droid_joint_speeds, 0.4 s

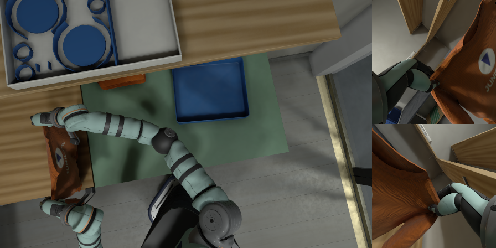R joints 62 30 -22 67 69 -60 4, 700 -141 377, 43 15 -89, 72 54 44, 0, tips 12 38 103, 19 42 105, 7 45 106. L joints 51 0 -32 106 31 -155 114, 504 52 376, 39 21 -90, -80 -41 -44, 0, tips 12 -39 102, 19 -46 105, 4 -46 104. Torso joints 361. Base. Camera 233 -335 1244, 6 -9 -99, -82 -58 0

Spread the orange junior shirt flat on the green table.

[-0.32, 0.15, 0.06, 0.23, 0.31, 0.00, -0.33, 1.00, 0.000, 0.000, 0.000, 0.000, 0.000, 0.000, 0.000, 0.000, 0.000, -0.16, -0.07, -0.30, -0.01, 0.16, -0.23, 0.48, 1.00, 0.000, 0.000, 0.000, 0.000, 0.000, 0.000, 0.000, 0.000, 0.000, -0.001, 0.000, 0.000, 0.000]
